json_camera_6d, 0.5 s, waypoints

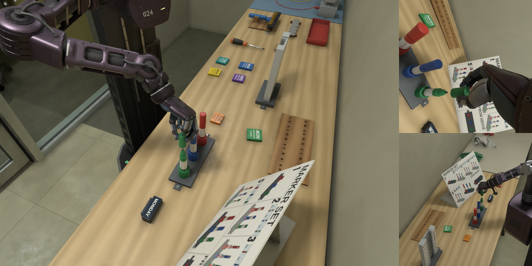R -46 10 682, -7 92 38, 99 12 -10, 15, tips 13 25 104, 20 53 105, 6 53 105, -9 34 48, -18 34 43. Base. Camera 695, 2 -69 -73
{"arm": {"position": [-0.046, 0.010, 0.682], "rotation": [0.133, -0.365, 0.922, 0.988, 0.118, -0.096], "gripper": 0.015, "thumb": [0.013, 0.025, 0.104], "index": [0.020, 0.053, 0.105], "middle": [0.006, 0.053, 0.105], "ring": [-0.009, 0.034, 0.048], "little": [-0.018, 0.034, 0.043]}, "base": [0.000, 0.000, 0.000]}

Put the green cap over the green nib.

{"arm": {"position": [-0.047, 0.017, 0.689], "rotation": [0.134, -0.380, 0.915, 0.988, 0.117, -0.096], "gripper": 0.000, "thumb": [0.014, 0.035, 0.102], "index": [0.019, 0.047, 0.103], "middle": [0.005, 0.047, 0.103], "ring": [-0.009, 0.035, 0.047], "little": [-0.018, 0.035, 0.042]}, "base": [0.000, 0.000, 0.000]}
